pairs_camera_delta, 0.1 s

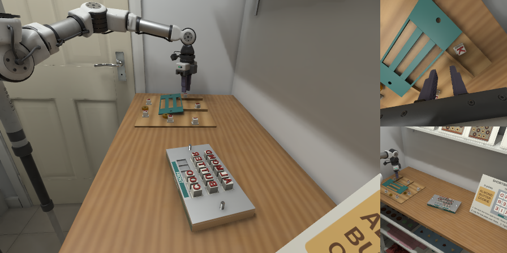R -20 -177 909, -5 89 45, 49 -38 79, 26. Base. Camera 329, 5 -89 -45

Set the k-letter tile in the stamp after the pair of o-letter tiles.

position x=-2 y=-9 z=+40 rotation rx=+0.8 ry=-13.3 rz=-6.8 | base forward=+0 left=+0 turn_left=+0.0
